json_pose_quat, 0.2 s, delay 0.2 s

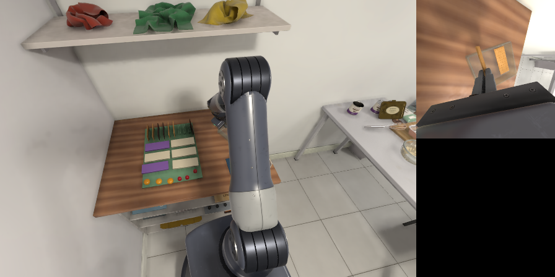R 608 -131 91, 27 -34 -90, 37 -83 42, 3. Base. Head -16 50. Camera 16 133 741, 62 -17 -77, -27 -96 0
{"arm": {"position": [0.608, -0.131, 0.091], "rotation": [0.199, 0.951, 0.216, 0.099], "gripper": 0.003}, "base": [0.000, 0.000, 0.000], "head": [-0.271, 0.871]}

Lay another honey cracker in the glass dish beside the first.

{"arm": {"position": [0.596, -0.162, 0.087], "rotation": [0.201, 0.950, 0.217, 0.099], "gripper": 0.007}, "head": [-0.270, 0.871]}
